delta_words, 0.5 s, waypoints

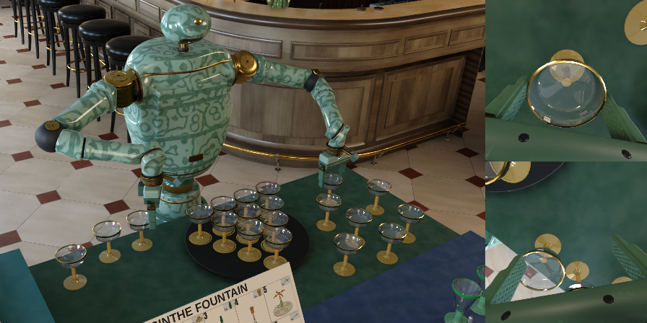R -250 971 1441, 0 100 0, 6 0 -100, 110. L 369 1029 1792, 0 100 2, -82 1 -58, 89. Base. Camera 1136, 1 47 88, 100 -3 0

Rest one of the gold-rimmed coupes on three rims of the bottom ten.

R left 75 down 3 near 47 L left 11 up 92 near 19 cw 7 close 5 B500500500
